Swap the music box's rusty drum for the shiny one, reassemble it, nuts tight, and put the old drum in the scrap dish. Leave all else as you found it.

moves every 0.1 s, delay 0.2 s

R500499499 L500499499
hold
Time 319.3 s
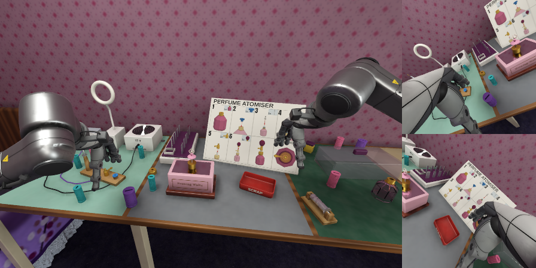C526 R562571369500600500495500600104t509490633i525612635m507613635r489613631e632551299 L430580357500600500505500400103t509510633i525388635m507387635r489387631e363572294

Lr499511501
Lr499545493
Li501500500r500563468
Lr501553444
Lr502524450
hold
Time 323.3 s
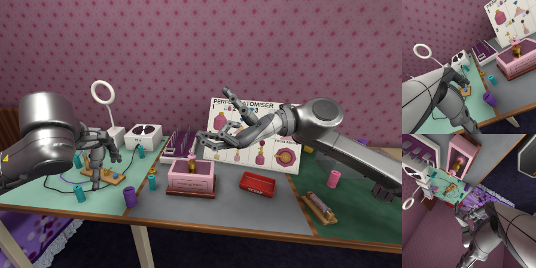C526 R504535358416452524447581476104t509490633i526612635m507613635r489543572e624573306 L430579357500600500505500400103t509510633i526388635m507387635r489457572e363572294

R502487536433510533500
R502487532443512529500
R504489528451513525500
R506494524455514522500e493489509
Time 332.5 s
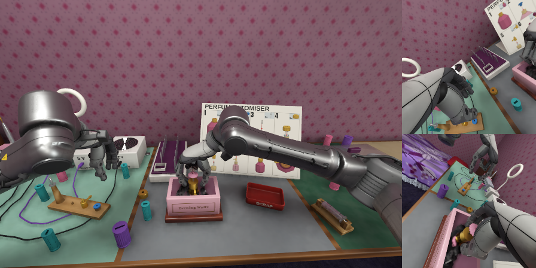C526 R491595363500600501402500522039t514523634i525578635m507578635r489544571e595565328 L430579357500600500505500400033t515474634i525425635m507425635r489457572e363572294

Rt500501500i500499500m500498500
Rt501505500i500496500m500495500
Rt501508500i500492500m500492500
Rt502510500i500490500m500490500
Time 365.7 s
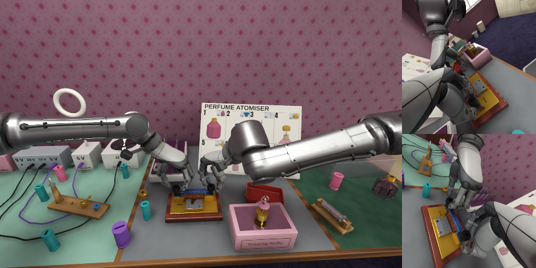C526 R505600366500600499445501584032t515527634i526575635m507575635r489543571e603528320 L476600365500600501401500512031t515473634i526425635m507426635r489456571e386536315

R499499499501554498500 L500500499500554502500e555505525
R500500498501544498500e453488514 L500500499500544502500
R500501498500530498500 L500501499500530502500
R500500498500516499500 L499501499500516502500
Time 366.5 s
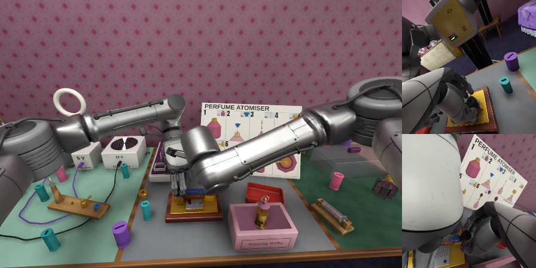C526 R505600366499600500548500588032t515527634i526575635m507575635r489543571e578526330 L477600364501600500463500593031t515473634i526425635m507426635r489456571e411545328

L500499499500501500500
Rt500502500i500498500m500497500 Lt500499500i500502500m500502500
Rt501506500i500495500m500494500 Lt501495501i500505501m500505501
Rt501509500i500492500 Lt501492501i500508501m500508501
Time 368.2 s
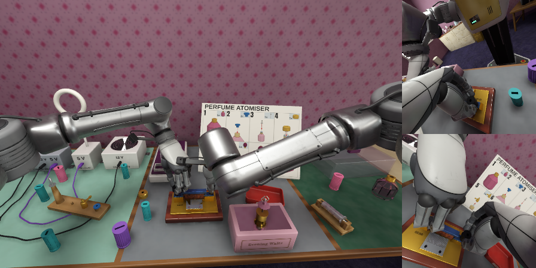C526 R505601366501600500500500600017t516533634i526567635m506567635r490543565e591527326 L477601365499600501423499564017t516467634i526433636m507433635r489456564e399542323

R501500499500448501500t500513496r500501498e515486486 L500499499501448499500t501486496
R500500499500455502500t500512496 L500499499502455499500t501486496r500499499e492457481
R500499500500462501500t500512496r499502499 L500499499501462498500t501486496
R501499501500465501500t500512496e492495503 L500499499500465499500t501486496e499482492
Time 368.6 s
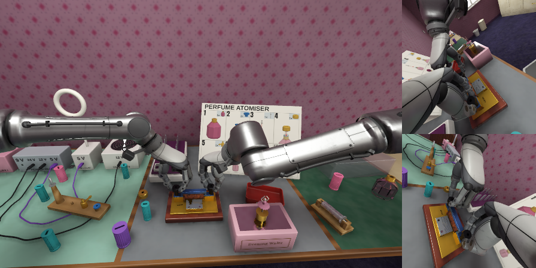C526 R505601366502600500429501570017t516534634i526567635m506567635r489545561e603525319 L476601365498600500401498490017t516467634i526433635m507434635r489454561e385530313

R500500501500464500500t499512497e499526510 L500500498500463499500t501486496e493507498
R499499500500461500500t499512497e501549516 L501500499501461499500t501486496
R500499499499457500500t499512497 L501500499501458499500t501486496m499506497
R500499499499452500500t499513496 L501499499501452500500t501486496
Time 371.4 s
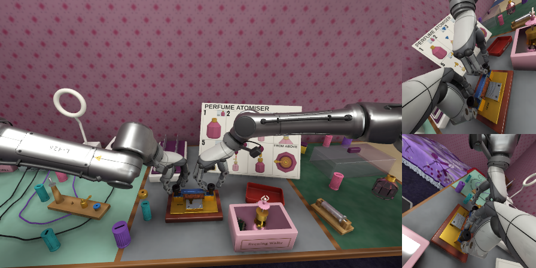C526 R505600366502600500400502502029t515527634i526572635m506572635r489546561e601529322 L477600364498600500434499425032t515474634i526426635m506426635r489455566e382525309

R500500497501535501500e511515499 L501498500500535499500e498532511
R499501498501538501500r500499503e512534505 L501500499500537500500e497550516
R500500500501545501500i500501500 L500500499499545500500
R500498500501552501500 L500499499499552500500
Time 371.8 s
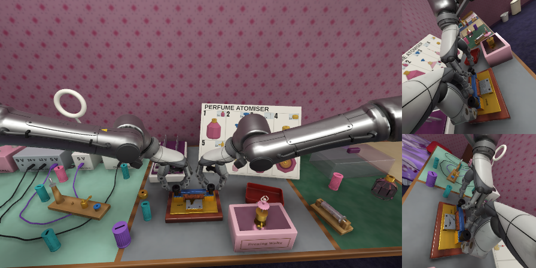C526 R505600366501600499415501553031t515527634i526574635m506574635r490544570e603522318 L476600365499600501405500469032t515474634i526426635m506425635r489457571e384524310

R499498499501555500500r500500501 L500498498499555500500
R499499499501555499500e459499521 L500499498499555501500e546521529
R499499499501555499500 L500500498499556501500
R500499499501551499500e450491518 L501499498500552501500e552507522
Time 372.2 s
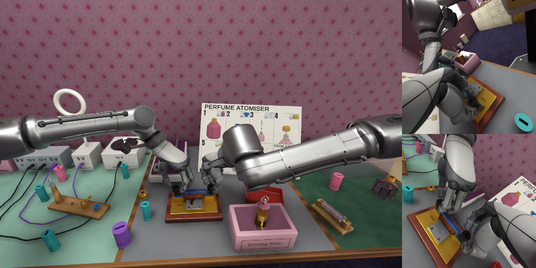C526 R505600366499600499470501595031t515527634i526575635m506574635r489544571e599531323 L476600365500600501408500538032t515474634i526426635m506425635r489457571e391541319

R500500499500538498500e458489512 L500500499500539502500e541500514
R500500498500524498500 L500501499500524502500
R500500498500511498500 L499501499500511502500
hold
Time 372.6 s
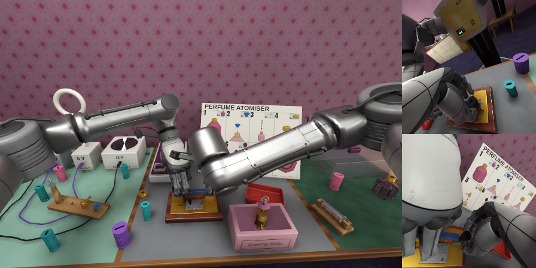C526 R505600366499600500538501592031t515527634i526575635m506574635r489544572e582527329 L477600364501600500454500589032t515474634i526426635m506425635r489457571e408544327

L500499499
R501499499500500500500
Ri500499500m500498500 Lt500499500i500502500m500502500
R500499499t501504500i500495500m500495500 Lt501495500i500505500m500506500
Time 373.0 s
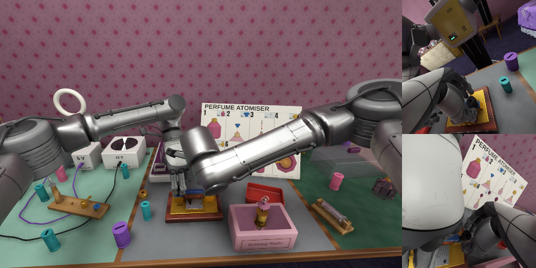C526 R505601366500600500547500588031t515527634i526575635m506574635r489544572e578526330 L477601365500600500463500593032t515474634i526426635m506425635r489457571e411544328

Rt501507500i500492500 Lt501492500i500508500m500505500
Rt501508500m500495500 Lt501491501i500504500m500505500
Rt500502500m500496500 Lt500497500i500505500m500505500
Rt499497500i500501500m500496500 Li499501500m500501500
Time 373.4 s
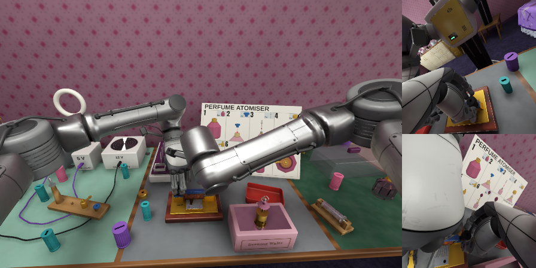C526 R505601366500600500547500588024t515531634i526570635m506570635r489544572e579526330 L477601365500600500463500593023t515470634i526430635m506430635r489457571e412544328

Rt500503499i499498499m500499499r500500499 Lt500494498i499504499m500502499r500499498
Rt501510498i499495499m500498499r500500497 Lt500492497i499504498m500503498r500500497
R500499499500498500500t501509498i499496499m500498498 L500499499500498500500t501490497i499507498m500505498r500500497
R500499499500491500500t500507498r500500497 L500499499500491500500t500491498r500500497
R500499499500480500500t500508498i499496499m500497499r500500497 L500499499500480500500t500491498r500500497
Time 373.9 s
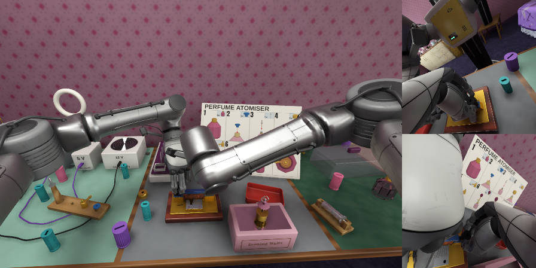C526 R505601366500600500547500588019t516532634i526568635m506567635r489544570e579526330 L477601365500600500463500593018t516467634i526432635m506433635r489456569e412544328

R501499499500464500500t500508498m500497499r500500497e533504490 L500499499500463500500t500490498r500500497e469494488
R501499499500451500500t500510498i499495499m500496499r500500497 L500499499501451500500t500489497r500499497
R501499499500444501500t500512497i499494498m500495498r500501497e548507480 L499499499501445499500t501488496i499507498r500499497e452485476
R501499499500443501500t500512497r500501497 L499499499501444499500t501486496i499508498m500505498r500499497
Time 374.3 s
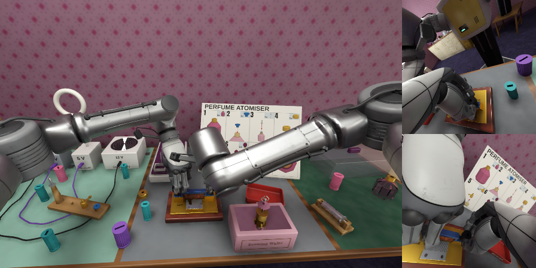C526 R505601366500600499520501598018t516533634i525567635m506567634r489544566e586527328 L477601365499600500438499578017t516467634i526433635m506434635r489457565e404543325

R501499499500445501500t500512496r500501497e532499482 L500499499501444499500t501487496e465472473
R501500499500448501500t500512496r500501497e517488486 L500499499501447499500t500487496r500499498
R501500499500454502500t500512496e502479491 L500499499501455498500t501487497
R501499500500462502500t500511497i499493498r500501499 L500499499501462498500t501487496m500504499r500498499e501461486
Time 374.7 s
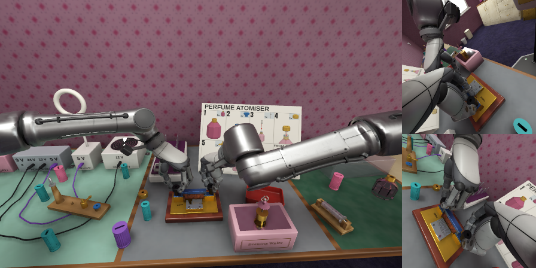C526 R505601366502600499444501583018t516533634i525567635m506567634r489545563e602528321 L476601365498600500401498510016t516466634i527433635m506434634r489455562e387534315

R500499501500466501500t500511497m500494498e492493502 L500499498501466499500t501486496e502475491
R500499501500464500500t500511497e498523510 L500500498500464500500t501486496e495502497
R499499500500461500500t500511497e501547515 L501500498500461500500t501486496
R500499499499457500500t500512497i499493498m500496499 L501500499501457499500t501487496
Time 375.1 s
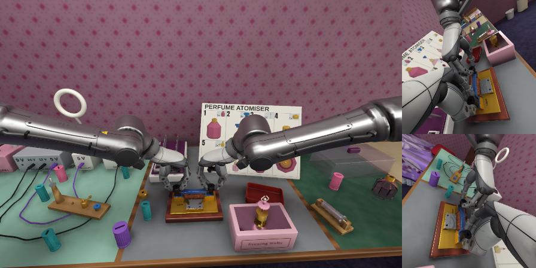C526 R505601366501600500407500538018t516534633i525568635m507567634r489546561e602521319 L476600365499600500412499453017t516467634i527433636m506434635r489453560e385519309

R500499499499452500500t500512497 L501500499501452499500t501487496
R500499498499446500500t499512497 L501499499501447500500t501486496
R500499498499444500500t499512496 L501499499501444500500t501486496e538501524
R500500498499443499500t499512496e445516523 L501499500501443501500t501486496
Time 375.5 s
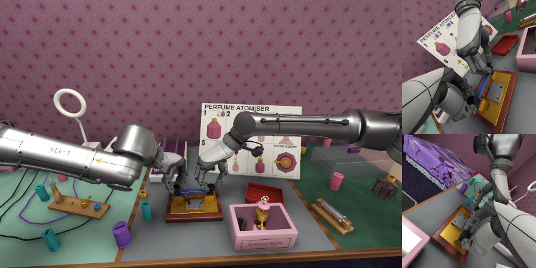C526 R505601366501600501403501477017t516533634i526567635m507566635r489546561e600538325 L476601365500600500455500411016t516467634i527433636m506434635r489453560e384525311

R500500498500443499500t499512496e442508520 L501499500500443501500t501486496
R500499498500449499500t499512496e447502515 L501499500500448501500t501486496
R500499498499468498500t499512497 L501499499500468502500t501486496m500503499
Rt499512497 L501499499500488502500t501485496
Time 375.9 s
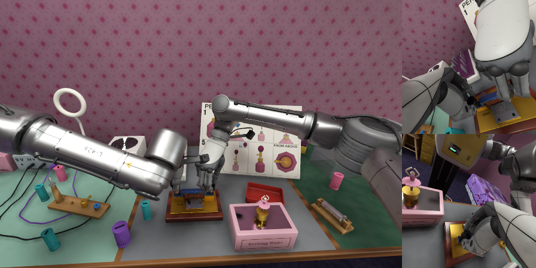C526 R505600366499600501449500414018t516533634i525567635m507566635r489546561e580545334 L476600365501600500533500406017t516467634i526434635m506435635r489453560e401524320

Rt499513497 Lt501485496
Rt499513497 Lt501485496
R501499499t499509498i500496499m500498499 Lt501489497i499504498m500502499
R501498499500503500500t500503499i500499500m500499500 L501498500499503500500t500497500i500501500m500501500
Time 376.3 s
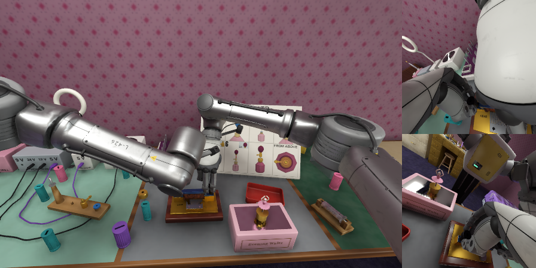C526 R505600366500600500475500403018t516532634i525566635m507566634r489546561e572544335 L476600364500600501558500419017t516467634i526434635m506435635r489453560e408523322

R501498499500510500500t500499500i500501500m500501500 L501497500499510500500t500501500i500499500m500499500
R501498498501528500500e524498495 L501497500500528501500
R501498499501546500500t500499500i500501500m500501500 L500499499500545501500t500500499i500499500
R501498499500554500500i500501500m500501500e548489484 L499499498500554500500t500500499m500499500e452508479
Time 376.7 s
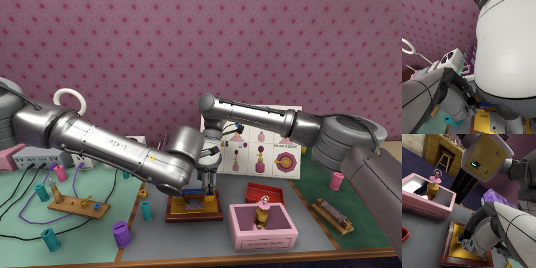C526 R505600366500600500470500405020t515531634i526567635m507567635r489546561e574544335 L477600365500600500553500415019t515469635i526433636m506434635r489453560e407523322

R501499499500555501500t500497500i500504500m500503500 L499499498500556500500t500503500i500496500m500497500
R501499499500556501500t499496500i500504500m500504500e542477478 L498499499500556500500t499506500i500493500m500492499r500502503
R501499499500554501500t500497500m500504500r500500501 L499499499499554499500m500493500r500503507
R501498499501548501500i500502500m500504500r500498505 L499499500499547499500t500501500i499496500m500496500r500503507e487491487
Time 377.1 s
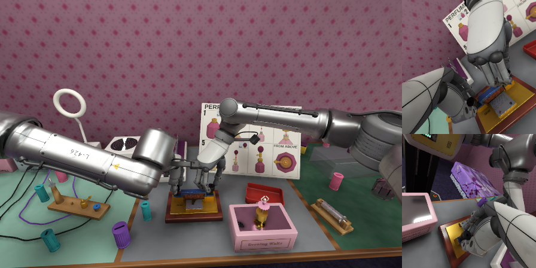C526 R505600366501600501415501447023t515530634i526569635m507569635r489546561e592540329 L477600364499600500485500401022t515470634i526432635m506431635r489453560e390525314

R500499499501542501500i500502500r500499506e511465483 L499499500500542499500r500501506e501478492
R501499499501539501500r500499506e502463486 L498499501500538499500r500500504
R500499498501536501500r500499506 L499497502500535499500r500500503e507495503
R499499497501534501500e508506497 L501498501500534499500e497528510
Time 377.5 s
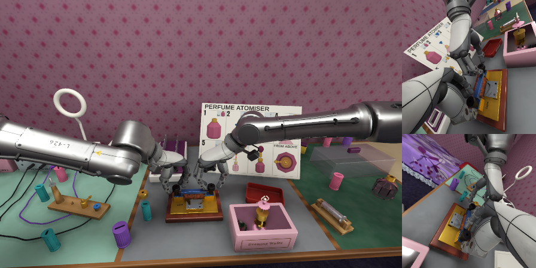C526 R505600366502600500401502515030t515527634i526573635m507574635r489544565e602526320 L477600364498600500425499434032t515474634i526426635m506425635r489457568e384521308

R499500497500535501500e511527504 L501500499500536500500r500500501e495549514
R500500500501543501500r500500501 L500500499499543501500
R500499500501551500500 L500499498499551501500
R499498499501554500500 L500498497499555500500
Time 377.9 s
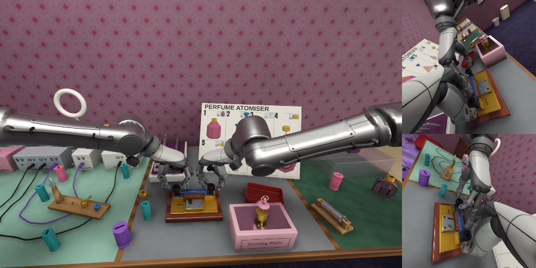C526 R505600366501600499421501562031t515527634i526574635m507574635r489543571e604524319 L477600365500600501402500480032t515473634i525425635m506425635r489457571e384528311

R499498499501555500500e461499521 L500499498499556500500e544526527
R499499499501555499500 L500500499499556501500
R500499499501553499500e449493519 L500500499499553501500e553510524
R500500498500541498500e456491513 L500500499499541502500e544502517
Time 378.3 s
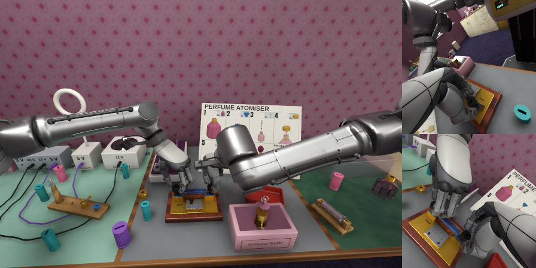C526 R505600366499600499485501599031t515527634i526574635m507574635r489544571e596528324 L477600365501600501415500552032t515473634i525425635m506425635r489456571e394542321

R500500498500527498500e468490507 L500500499500527502500
R499500498500513498500 L500500498500514502500
hold
R500499499500501499500
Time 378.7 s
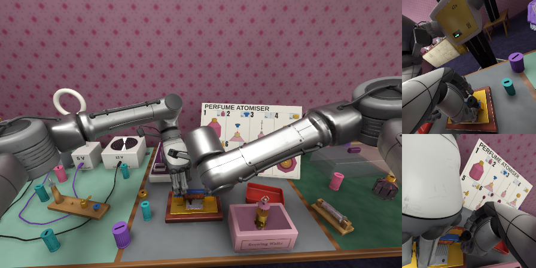C526 R505600366499600500544500590031t515527634i526574635m507574635r489544571e580525329 L477600364501600500459500591032t515473634i525425635m506425635r489456571e410544327

hold
hold
Rt500501500i500499500m500499500 Lt500499500i500502500m500501500
Rt501505500i500495500m500495500 Lt501495500i500505500m500505500
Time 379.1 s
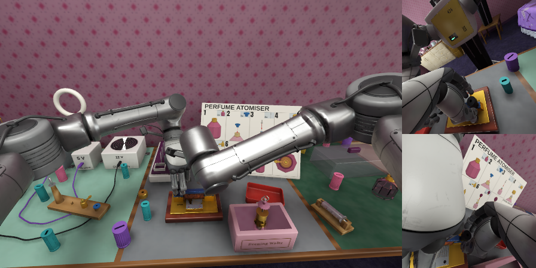C526 R505600366500600500548500588031t515527634i526574635m507574635r489544571e578524330 L477600364500600500463500593032t515473634i525425635m506425635r489456571e412544328

Rt501508500i500492500m500492500 Lt501492500m500508500
Rt501504500i500496500m500496500 Lt501496500i500505500m500505500
Rt500498500i500495500m500495500 Lt500500501i500505500m500505500
Rt500502499i499499499m500499499 Lt500501500i500503500m500501500
Rt501509498i499497499m500497499r500500498 Lt500494498m500502499r500500499
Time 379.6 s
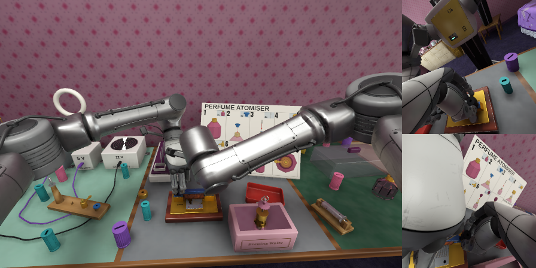C526 R505600366500600500548500588020t515532634i526568635m507568635r489544571e577524330 L477600364500600500463500593021t515469634i525431635m506432635r489456571e412544328

Rt501514496i499495498m500495497r500500497 Lt501489497i499504498m500504498r500500497
R500499499500498500500t501513497i499494499r500500497 L499499499501499500500t501490497
R500499499500492500500t501512497i499493498m500494498r500500497 L500499499501492500500t501490498i499505499m500504499r500500497
R500499499500483500500t501512497r500500497 L500499499500483500500t500490498i499505499r500500497e488498496
R500499499500467500500t500512497r500500497 L499499499500467500500t500490498r500500497
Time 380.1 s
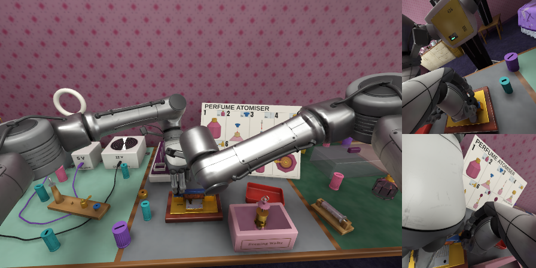C526 R505600366500600500547500588018t516533634i526567635m507567634r489544568e578524330 L477600364500600500463500593018t516468634i525432635m506434635r489456569e412544328

R500499499500453501500t500512496r500500497e545507486 L499499499500453500500t500489497i499506498m500505498r500500497e459493482
R501499499500445501500t500513496r500501497 L499499499501445499500t501488497r500499497
R501499499500444501500t500513496r500501497e544507480 L499499499501443499500t501487496m500506497r500499497e456480474
R500500499500445501500t500512497 L499499499501444499500t501487496i499507498m500506498r500499497
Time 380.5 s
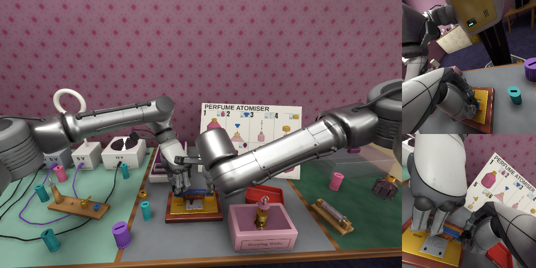C526 R505601366501600500505500600018t516533634i525567635m507567635r489544565e589526327 L477601365499600500427499568018t516467634i525433635m506434635r489456565e400542324

R501500498500447501500t500512497r500501498e519491485 L499500499501447499500t500487496r500499498e476465476
R501500499500453501500t500512497e503478490 L500499499501454498500t500487497
R501500499499461501500t500512497r500501499 L500499499501461498500t500487497r500498499e501458485
R500499500499466501500t500511497r499501499e490487501 L499499499501465499500t500487496e504468490
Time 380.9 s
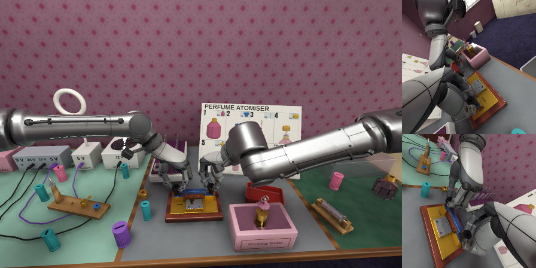C526 R505600366501600500432501573018t516533634i526567635m507567635r489545562e603525319 L476600365498600500400498495017t516467634i526433635m507434635r489455561e386530313

R500500500500466501500t500511497e498518509 L500500498500465500500t500487496i499506498e494500496
R499500500500462500500t500511497e503547515 L501500498500463500500t500487496e484532502
R500500499500459500500t500512497 L500500499501460499500t500487496
R500499499499454500500t500512496 L500500499501454499500t500487496
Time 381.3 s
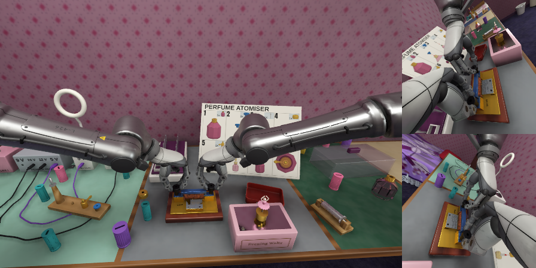C526 R505601366500600500404500528018t516533634i526567635m507567635r489546560e602521319 L476601365499600499417499445017t516467634i526433635m507434635r489453560e385519309

R500499499500448500500t500512496 L501499499501448500500t500487496
R500500499500445500500t500512496 L501499499501445501500t500487496
R500500499500444499500t500512497e448520524 L501499499501444501500t500487496e544499526
R500499499499443498500t500512497 L501499499501443501500t500487496e552495526
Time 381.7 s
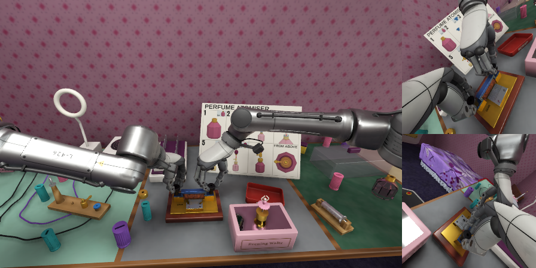C526 R505600366500600501407500464018t516533634i526567635m507567635r488546560e597539326 L476600365500600499468499405017t516467634i526433635m507434635r489453560e385529312

R500499499500444498500t500512497i499494499e441503517 L501499499500445501500t500487496e555489522
R500500499500461499500t500513496 L501499499500462501500t500486496
Rt500513496 L501499499500483502500t500486497
R500499499500497498500t499513496 Lt500486497
